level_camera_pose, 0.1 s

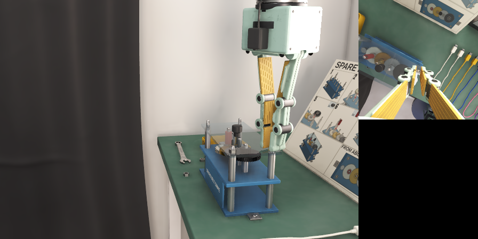R 180 216 693, 0 100 0, 50 0 -87, 12. Base. Camera 370, 0 25 97, 100 0 0
R545554423500600500550500413012 B500500500

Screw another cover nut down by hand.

R545554423500600500515500401000
